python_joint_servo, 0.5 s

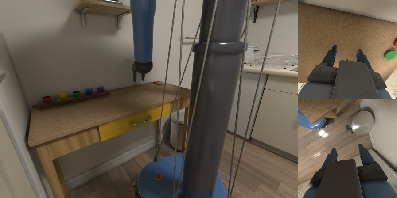R joints 22 -7 117 2 -104 -111, 382 -330 820, 10 0 -99, 99 -1 10, 70. L joints -12 10 99 -3 -104 28, 508 141 833, 10 4 -99, 30 -95 -1, 64. Torso joints 672. Base. Camera -542 400 1078, 89 -29 -36, -31 -95 -2
right.servo_j([0.388, -0.129, 2.039, 0.041, -1.817, -1.940])
right.gripper.move(0.070)
left.servo_j([-0.202, 0.183, 1.720, -0.060, -1.816, 0.491])
left.gripper.move(0.064)
torso.move(0.672)
base.move(0.000, 0.000, 0.000)

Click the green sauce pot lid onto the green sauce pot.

left.servo_j([-0.397, 0.330, 1.500, -0.060, -1.758, 0.682])
